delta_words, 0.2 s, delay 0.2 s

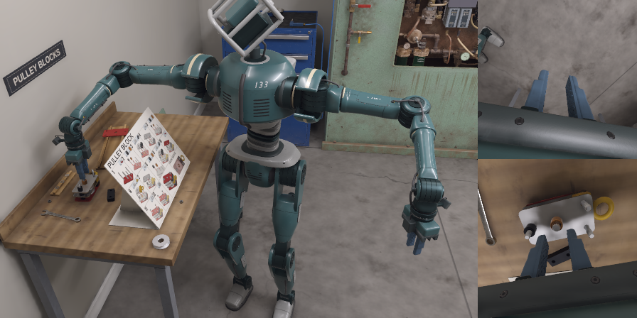R -628 941 1338, 0 100 0, 10 0 100, 28. L 483 941 911, 0 100 0, 21 0 -98, 26. Base. Camera 1042, -2 56 83, 100 4 0

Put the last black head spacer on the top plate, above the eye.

R right 66 down 33 near 16 ccw 12 open 40 B500500500
